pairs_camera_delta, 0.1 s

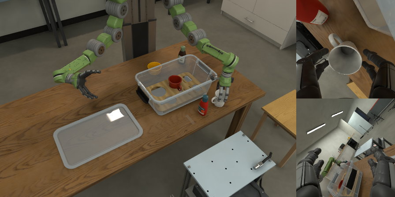R -287 -75 1305, 89 21 -41, -16 97 17, 124, tips 18 -70 147, 18 70 147, -18 69 147, -18 -70 147. L 469 -24 1548, -2 78 63, 13 -62 77, 86, tips 18 51 146, 18 -51 146, -18 -52 147, -18 52 147. Base. Camera 1939, 0 -69 -72

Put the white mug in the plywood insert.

R: position x=+0 y=+0 z=+0 grip=+1 thumb thumb_x=+0 thumb_y=+0 thumb_z=+0 index index_x=+0 index_y=-1 index_z=+0 middle middle_x=+0 middle_y=+0 middle_z=+0 ring ring_x=+0 ring_y=+0 ring_z=+0 | L: position x=+0 y=+5 z=+5 rotation rx=-0.4 ry=+0.1 rz=-0.1 grip=-5 thumb thumb_x=+0 thumb_y=-1 thumb_z=+0 index index_x=+0 index_y=+6 index_z=+0 middle middle_x=+0 middle_y=+5 middle_z=+0 ring ring_x=+0 ring_y=-5 ring_z=+0 | base forward=+0 left=+0 turn_left=+0.0
